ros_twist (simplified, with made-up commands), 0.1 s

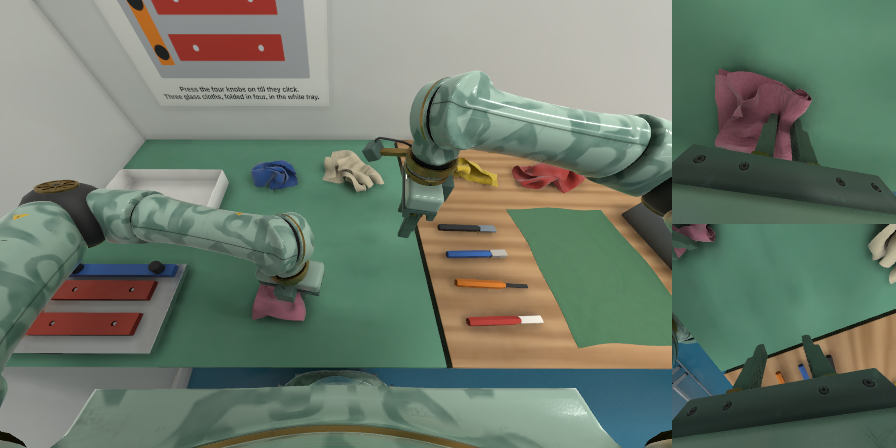R 424 -134 941, 0 1 -100, 98 -17 -1, 50. L 325 82 814, 0 3 -100, -20 -98 -3, 19. Base. Head 0 55. Camera 167 0 1292, 57 0 -82, 0 -100 0

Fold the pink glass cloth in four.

right_twist: {linear: {x: 0.000, y: 0.000, z: 0.000}, angular: {x: 0.00, y: 0.00, z: 0.00}}
right_gripper: {position: 0.050}
left_twist: {linear: {x: 0.000, y: 0.000, z: 0.000}, angular: {x: -0.02, y: -0.02, z: -0.01}}
left_gripper: {position: 0.018}
cmd_vel: {linear: {x: 0.000, y: 0.000}, angular: {z: 0.00}}
head: {pan: 0.00, tilt: 0.00}
